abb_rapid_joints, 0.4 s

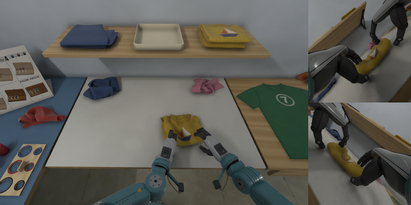R joints -14 35 -22 101 32 4 -8, 404 -207 35, 56 25 -79, 71 34 62, 49, tips 15 16 124, 21 80 125, 4 80 125. L joints 9 4 -65 84 -70 -46 86, 396 -78 34, 59 -18 -79, -75 24 -61, 50, tips 15 -14 124, 21 -79 125, 4 -79 125. Torso joints 392. Base. Head 0 50. Camera 119 0 644, 65 0 -76, 0 -100 0
T_ROB_R: MoveAbsJ [-13.8,34.9,-21.8,100.7,32.0,4.5,-7.7], vmax, fine, tool0;
T_ROB_R: g_MoveTo 49.1;
T_ROB_R: Set_thumb [15.1,15.6,124.0];
T_ROB_R: Set_index [21.1,79.5,125.2];
T_ROB_R: Set_middle [4.2,79.8,125.0];
T_ROB_L: MoveAbsJ [9.1,4.5,-64.8,83.8,-70.0,-46.1,86.3], vmax, fine, tool0;
T_ROB_L: g_MoveTo 50.0;
T_ROB_L: Set_thumb [15.2,-14.3,124.3];
T_ROB_L: Set_index [20.7,-79.4,125.3];
T_ROB_L: Set_middle [4.0,-79.1,125.0];
Set_torso [391.6];
Set_base [0.0,0.0,0.0];
Set_head [0.0,49.7];

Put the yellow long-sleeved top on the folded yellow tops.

T_ROB_R: MoveAbsJ [-12.5,34.5,-22.7,99.3,31.9,4.8,-7.5], vmax, fine, tool0;
T_ROB_R: g_MoveTo 36.9;
T_ROB_R: Set_thumb [15.2,20.5,124.0];
T_ROB_R: Set_index [21.1,71.3,125.2];
T_ROB_R: Set_middle [4.2,71.6,125.0];
T_ROB_L: MoveAbsJ [9.7,4.1,-64.7,82.2,-70.7,-45.4,88.1], vmax, fine, tool0;
T_ROB_L: g_MoveTo 36.8;
T_ROB_L: Set_thumb [15.3,-20.6,124.3];
T_ROB_L: Set_index [20.6,-71.1,125.3];
T_ROB_L: Set_middle [4.0,-71.9,125.0];
Set_head [-0.1,49.5];
